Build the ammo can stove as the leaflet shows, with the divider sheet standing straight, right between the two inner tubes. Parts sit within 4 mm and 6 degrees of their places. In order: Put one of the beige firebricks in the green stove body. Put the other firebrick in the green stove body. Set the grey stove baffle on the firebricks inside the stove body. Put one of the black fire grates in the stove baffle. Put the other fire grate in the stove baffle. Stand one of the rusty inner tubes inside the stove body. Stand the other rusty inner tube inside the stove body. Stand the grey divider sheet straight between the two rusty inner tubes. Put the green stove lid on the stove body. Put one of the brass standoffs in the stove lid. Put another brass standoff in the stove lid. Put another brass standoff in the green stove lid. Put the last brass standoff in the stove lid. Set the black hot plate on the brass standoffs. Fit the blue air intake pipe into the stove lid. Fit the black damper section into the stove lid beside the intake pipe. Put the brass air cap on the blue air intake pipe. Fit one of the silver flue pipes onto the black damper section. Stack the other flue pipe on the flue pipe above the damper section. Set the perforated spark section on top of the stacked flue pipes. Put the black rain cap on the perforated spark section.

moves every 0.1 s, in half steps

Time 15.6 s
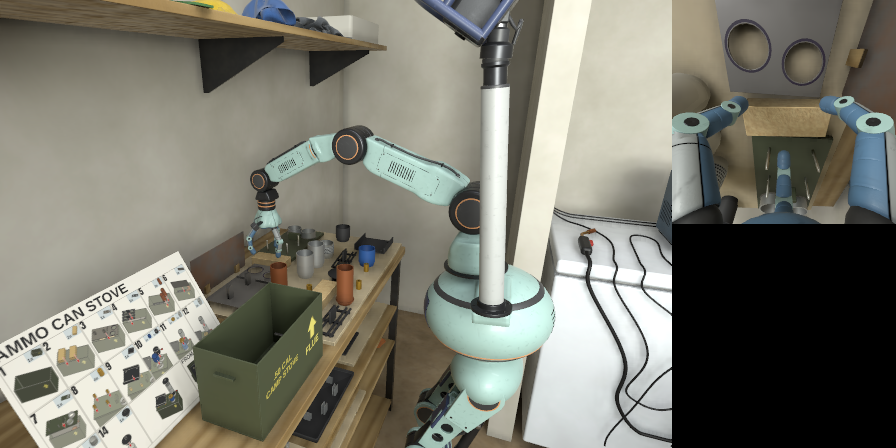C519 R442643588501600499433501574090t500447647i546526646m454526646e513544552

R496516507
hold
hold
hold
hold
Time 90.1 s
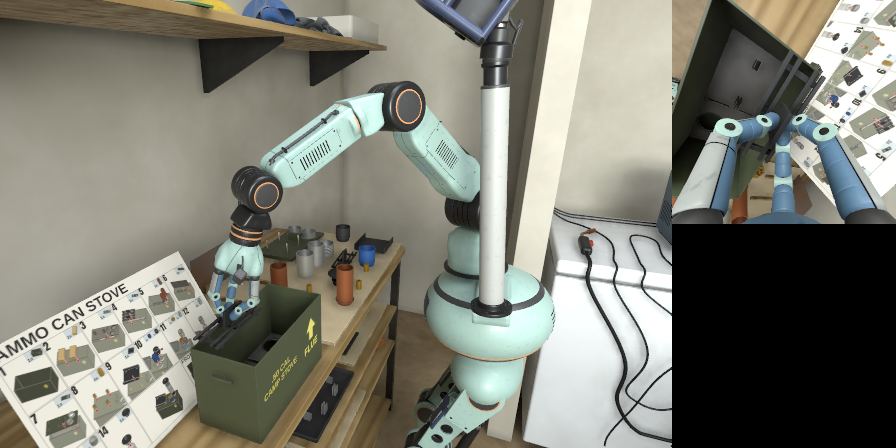C519 R449608431474596490408478532000t500486645i504502645m494502645e532513482

R502524499
R500526500
R500532500
R500544500
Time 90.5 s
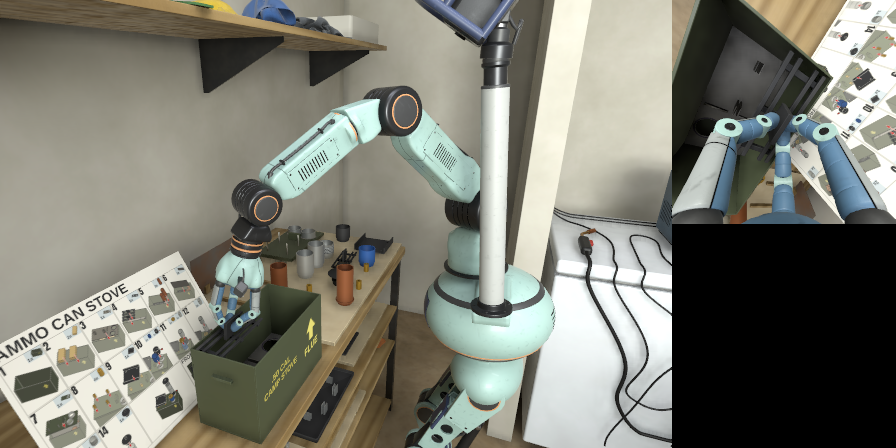C519 R449615431474596490408479532000t500486645i504502645m494502645e530515481

R501560502
R500568500
R500570500
R502570499
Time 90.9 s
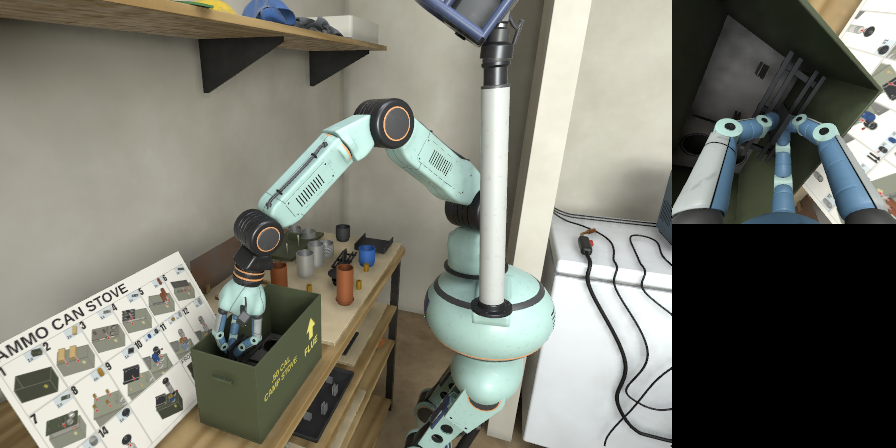C519 R449630431475596490408479532000t500486645i504502645m494502645e526521479

R502566499
R500552500
R500534500
R500516500
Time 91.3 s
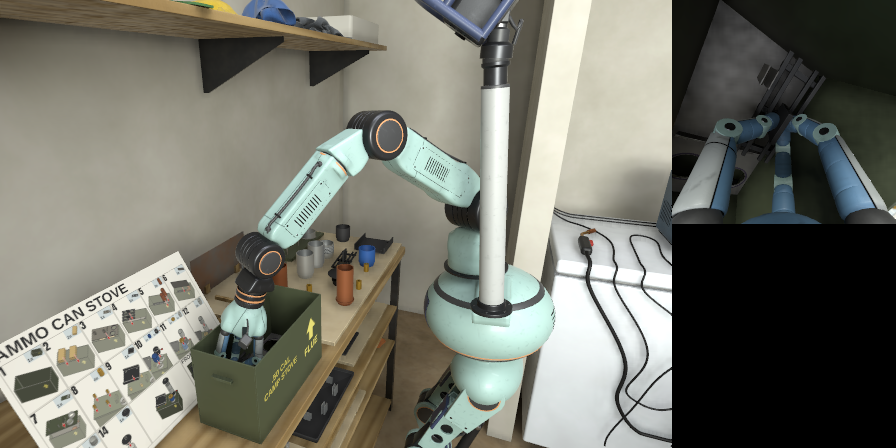C519 R449641431474596490408479532000t500486645i504502645m494502645e522527477

hold
hold
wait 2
R501500502
R501502504499500502500
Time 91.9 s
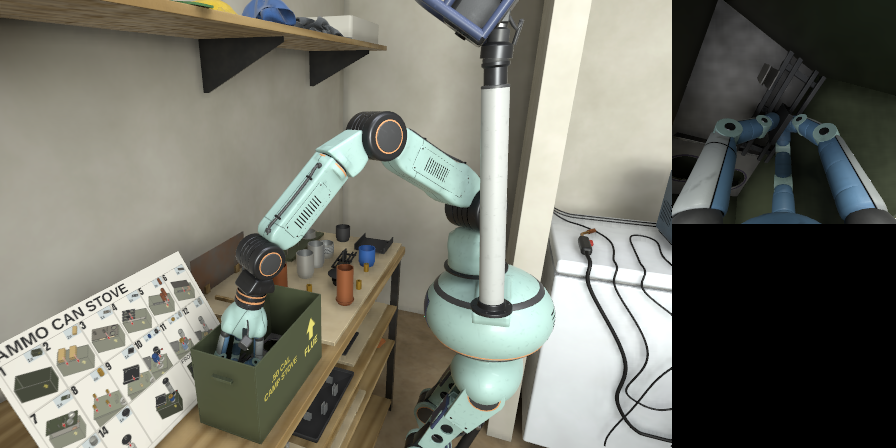C519 R449641431474596490408478532000t500486645i504502645m494502645e522527476

R501506504497498503500
R502508501
R500510500
R500510500
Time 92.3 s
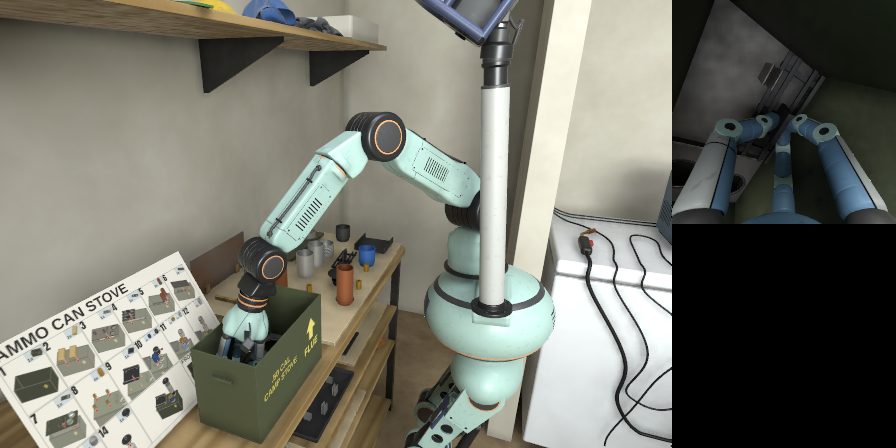C519 R449643431473596488408478531000t500486645i504502645m494502645e522528477

R500506500
R500498500
hold
R500498500
